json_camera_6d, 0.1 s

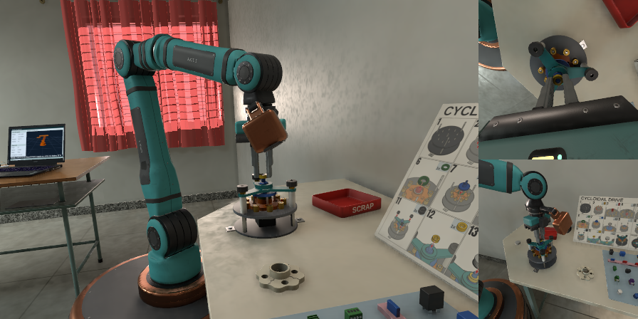R 55 30 711, 6 98 17, 98 -2 -21, 18. Camera 282, -6 -98 -17
{"arm": {"position": [0.055, 0.030, 0.711], "rotation": [0.200, -0.179, 0.963, 0.978, -0.023, -0.208], "gripper": 0.018}}

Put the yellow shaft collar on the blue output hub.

{"arm": {"position": [0.056, 0.036, 0.711], "rotation": [0.201, -0.175, 0.964, 0.978, -0.023, -0.208], "gripper": 0.000}}
